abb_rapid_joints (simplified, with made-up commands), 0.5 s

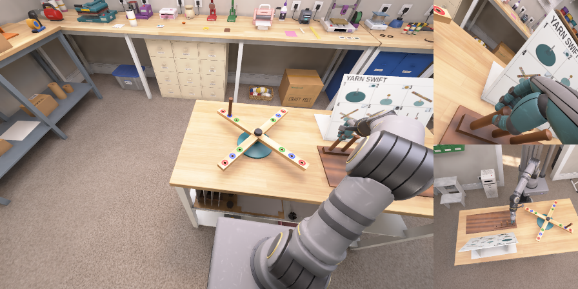R joints 31 28 -7 89 32 29 -43, 532 -280 117, 3 -1 -100, 96 -28 4, 7, tips 13 28 104, 20 46 105, 5 51 105. Torso joints 518. Base. Head 8 52. Camera 14 168 643, 61 9 -79, 14 -99 0
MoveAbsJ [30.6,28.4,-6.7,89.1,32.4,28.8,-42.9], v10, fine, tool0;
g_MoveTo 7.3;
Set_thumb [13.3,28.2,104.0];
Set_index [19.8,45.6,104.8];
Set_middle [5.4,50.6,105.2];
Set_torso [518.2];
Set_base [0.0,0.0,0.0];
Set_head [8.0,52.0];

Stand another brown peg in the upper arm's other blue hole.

MoveAbsJ [28.3,23.6,-9.0,87.3,28.7,35.1,-38.7], v80, fine, tool0;
g_MoveTo 0.0;
Set_thumb [13.7,38.4,100.8];
Set_index [18.9,41.5,103.1];
Set_middle [5.3,44.3,102.4];
Set_base [0.0,-0.2,0.0];
